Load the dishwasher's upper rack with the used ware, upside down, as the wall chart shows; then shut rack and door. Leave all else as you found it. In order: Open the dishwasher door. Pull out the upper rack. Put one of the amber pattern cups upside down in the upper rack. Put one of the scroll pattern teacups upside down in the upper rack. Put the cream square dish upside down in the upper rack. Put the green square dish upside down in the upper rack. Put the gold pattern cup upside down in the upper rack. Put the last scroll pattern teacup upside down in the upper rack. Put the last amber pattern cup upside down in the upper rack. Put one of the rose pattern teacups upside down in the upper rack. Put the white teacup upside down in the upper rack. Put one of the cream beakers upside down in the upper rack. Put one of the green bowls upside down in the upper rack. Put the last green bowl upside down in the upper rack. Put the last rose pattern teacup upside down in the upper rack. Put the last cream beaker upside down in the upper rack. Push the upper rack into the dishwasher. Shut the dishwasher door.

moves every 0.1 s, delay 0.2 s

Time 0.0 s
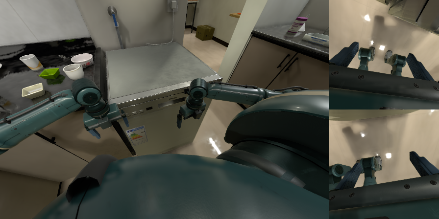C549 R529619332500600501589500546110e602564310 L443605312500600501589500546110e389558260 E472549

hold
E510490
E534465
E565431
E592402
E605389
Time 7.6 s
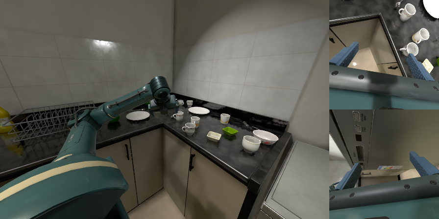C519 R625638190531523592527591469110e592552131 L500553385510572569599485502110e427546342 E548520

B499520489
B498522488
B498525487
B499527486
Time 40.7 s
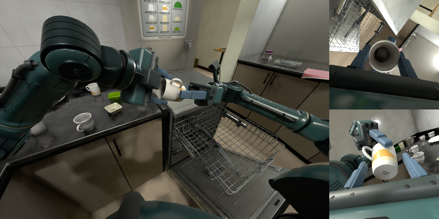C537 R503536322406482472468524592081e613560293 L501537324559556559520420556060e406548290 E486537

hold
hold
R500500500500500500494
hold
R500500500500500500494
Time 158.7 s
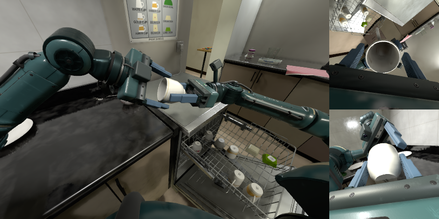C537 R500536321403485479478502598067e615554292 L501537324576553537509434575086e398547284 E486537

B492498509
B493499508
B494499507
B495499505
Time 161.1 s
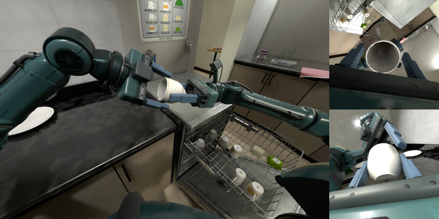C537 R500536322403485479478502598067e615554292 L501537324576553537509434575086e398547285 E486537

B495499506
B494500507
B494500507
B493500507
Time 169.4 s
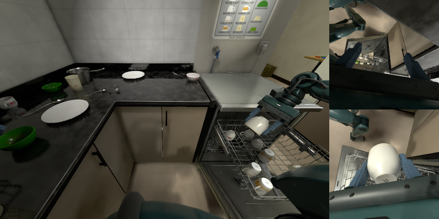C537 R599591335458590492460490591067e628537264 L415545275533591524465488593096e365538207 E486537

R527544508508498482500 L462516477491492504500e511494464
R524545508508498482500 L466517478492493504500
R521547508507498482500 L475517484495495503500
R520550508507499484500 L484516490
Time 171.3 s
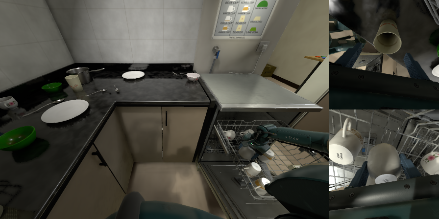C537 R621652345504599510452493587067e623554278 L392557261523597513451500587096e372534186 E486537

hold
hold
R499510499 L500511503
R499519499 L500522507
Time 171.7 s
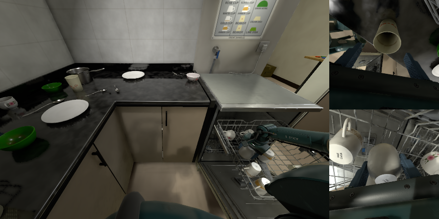C537 R621652345504599510452493587067e623554278 L392557261523597513451500587096e372534186 E486537

R499523499 L501527507
R499520499 L503526505
R499515499 L504522503
R500510499 L503516502
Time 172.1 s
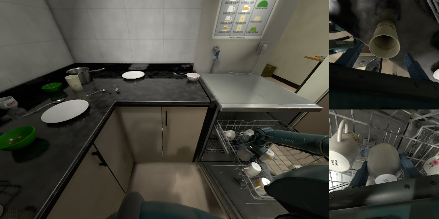C537 R620660345504599510452493587067e621559280 L392566264523597513451500587096e373533185 E486537

R499505500 L502508501
hold
hold
R500501500500499500514 L500500500500500500494
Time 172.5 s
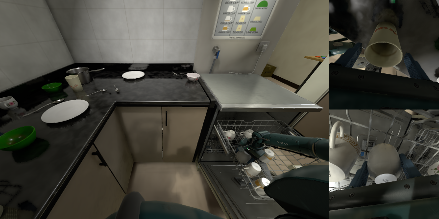C536 R620663345504599510452493587067e620560281 L394571265523597513451500587096e373533185 E486537

hold
L500499500500500500494
hold
L500500500500500500494
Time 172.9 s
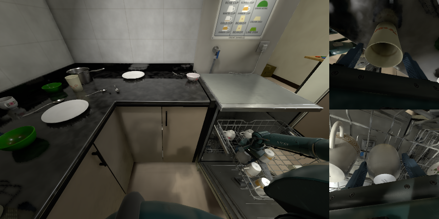C537 R620664345504599510451493587081e620560281 L394571265523597513451500587086e373533185 E486537

R500500500
L500500500500500500494
hold
L500500500500500500494
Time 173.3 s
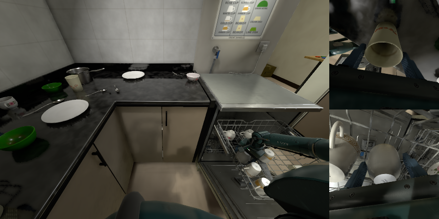C537 R620664345504599510451493587081e620560281 L394571265523597513451500587074e373533185 E486537

hold
R500499500 L500498500500500500494
R500493499 L500489500
R499486499 L500478500
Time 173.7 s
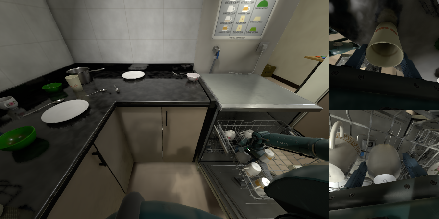C537 R620663344504599510451493587081e620560281 L394571265523597513451500587073e373533185 E486537

R499479498 L500465501502503500500
R499474498 L501456502504507500500e491508516
R499467498 L503456503507511500500e491508518
R498463498 L506461506510514500500e492506517
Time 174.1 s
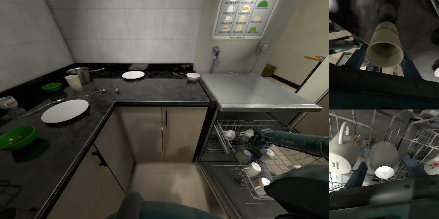C537 R620655344504599511451493587081e623555278 L394557265523596515455497589073e370534189 E486537

R498460498 L511467509511516499500e491507520
R497460499499500502500 L516472511511516499500
R494460499498500506500 L520475513511516500500
R492460498497501509509 L522477515511516500500
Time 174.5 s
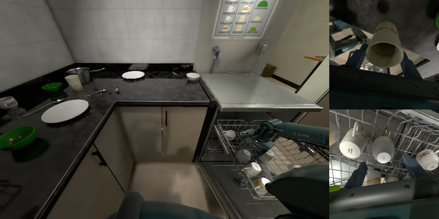C537 R619638343503599510451493587081e626546272 L398543268528593524476483596073e367537198 E486537

R491461497497501511500 L524480516511516499500
R489462497497500513500 L525482517512516499500
R488462497497500514500 L526484517512516500500
R487463497496501514500 L527485517511516500500
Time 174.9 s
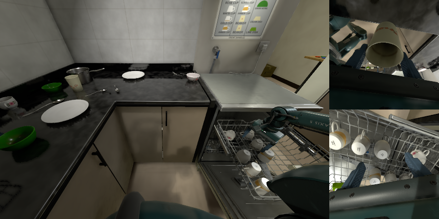C537 R615621342488599506453489588090e627541268 L408534275535588531499467594073e364538210 E486537

R485463497496501514500 L528487518511516499500
R484463496496500514500 L528488518511516499500
R484463496497500514500 L528490517512516499500
R482464496497500514500 L529490517512516499500
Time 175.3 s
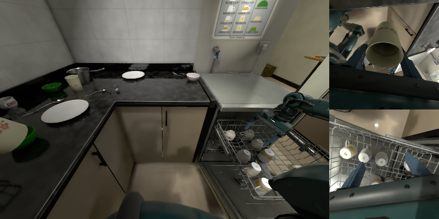C537 R609605340468595501457484589090e628538265 L420528282543583536521452585073e363538224 E486537

R480464495496500514500 L529491517511516499500
R479464496496501514500 L529492517511516500500
R478465496496501514500 L529494517511515500500
R477465495496500514500 L530494517512515499500
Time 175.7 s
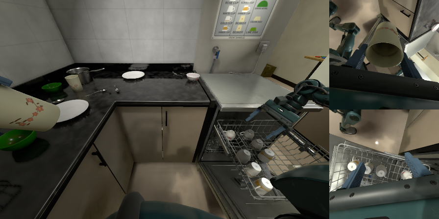C537 R601590338449586497461480590090e628537264 L433524289553576538539439569073e365538237 E486537

R476466495497500514500 L530495517511516499500
R475468495497500514500 L530496517511516500500
R473468495496501514500 L530496517511516500500
R471469495496501514500 L530497516512516499500
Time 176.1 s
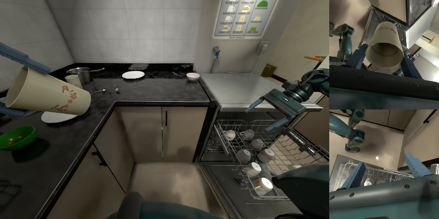C537 R591575336433574494465477591090e628537264 L445522296562570536553429547073e369540250 E486537

R471471495497500514500 L529498516512516499500
R470472495497500514500 L529499516511516499500
R468473495496500514500 L530500516511516500500
R467474495496500514500 L530500515511515500500e516505524
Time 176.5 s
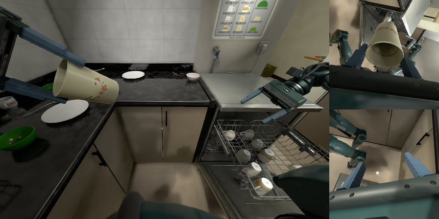C537 R578562334419559490471475592090e628537264 L458521303570564531560423521073e375542262 E486537

R467475495497501514500 L530501515511515499500e517504522
R466476495497501514500e501502500 L529502515511516499500
R465479495497501514500e500506502 L529504515512516499500
R464481495497500514500 L530505514512516500500
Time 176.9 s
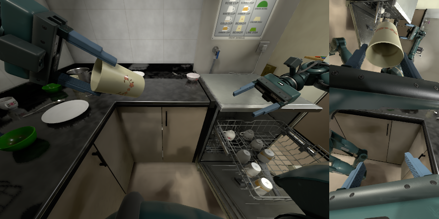C536 R564552331409541488477474594090e628537264 L471522310577559524562422493073e383545273 E486537

R464481495497500514500 L529505514511516500500
R463483495496500514500 L529507513511516500500
R463486496496501514500 L529509513511516499500
R463487496497501513500 L529511512512515499500
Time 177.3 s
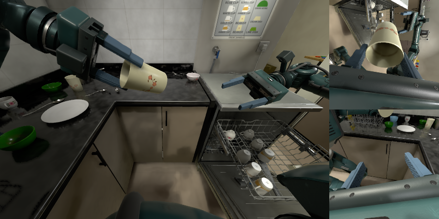C537 R548543329403521487482475595090e628539266 L484524316582556514557425466073e394548282 E486537

R464489496498500511500 L529516512511515500500
R465491496498500508500 L530520512511515500500
R472494497499501505500 L526523509508510499500
R480496498 L519523505504505499500
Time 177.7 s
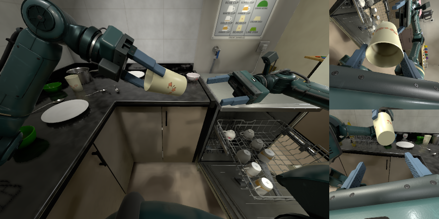C537 R533538327401504487486476596090e626541271 L497530321584554504546432442073e405552289 E486537

R489498498500500501500 L510515502502502500500
hold
R500500500
hold
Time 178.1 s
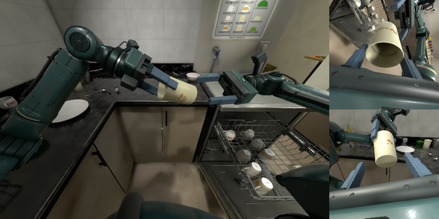C537 R527537327401502487487476596090e626542273 L502537322585553502542435437073e408557289 E486537

hold
hold
hold
R500501500
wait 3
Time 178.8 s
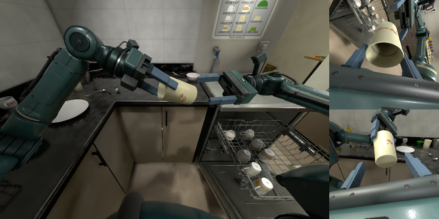C537 R527537327401502487487476596090e626542273 L502537322585553502542435437073e408556290 E486537

R490500499
R479500498
R470500497499500499500
R467500496
R468500496
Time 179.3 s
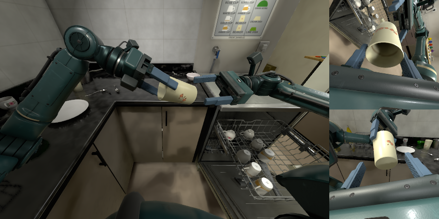C537 R521537326401502487487476596090e624545277 L502537322585553502542435437073e408556290 E486537

R473501496e491504517
R480501497
R485501498
R492501499
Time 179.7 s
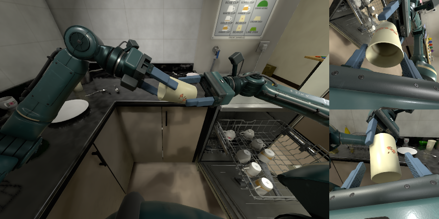C537 R509538325401503487487477596090e620547285 L502537322585553502542435437073e408557289 E486537

hold
hold
R501500500500500500496
hold
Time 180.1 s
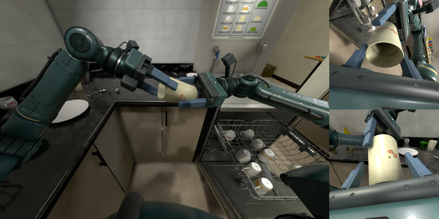C537 R506538324401503487487477596090e620548286 L502537322585553502542435437073e408557289 E486537

R500500500500500500496
hold
R500500500500500500496
hold
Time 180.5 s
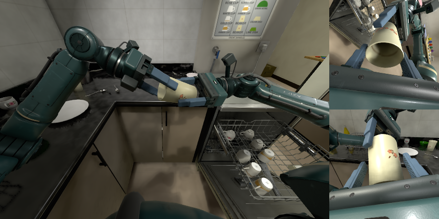C537 R506538324401503487487477596078e620548286 L502537322585553502542435437073e408557289 E486537

R500500500500500500496
hold
R500500500500500500496
hold
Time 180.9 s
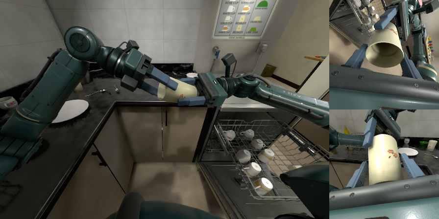C537 R506538324401503487487477596074e620548286 L502537322585553502542435437073e408557289 E486537

R500500500500500500496
hold
R500500500500500500496
hold
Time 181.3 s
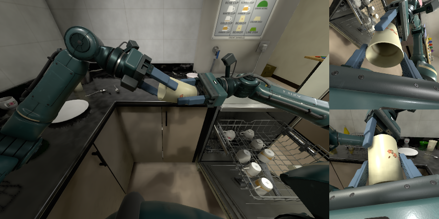C537 R506538324401503487487477596067e620548286 L502537322585553502542435437073e408557289 E486537

R500500500500500500496
hold
hold
L500500500500500500520
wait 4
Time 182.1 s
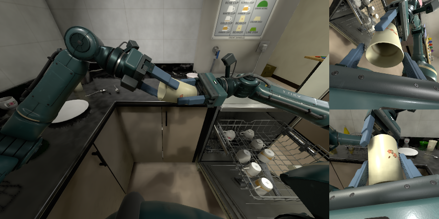C537 R506538324401503487487477596067e620548286 L502537322585553502542435437093e408557289 E486537

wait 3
Le495493499
Le488484497
Le484478495
Le484477494
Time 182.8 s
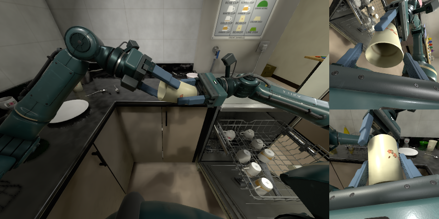C537 R506538324401503487487477596067e620548286 L502537322585553502542435437093e405554289 E486537

Le488481495
hold
hold
hold
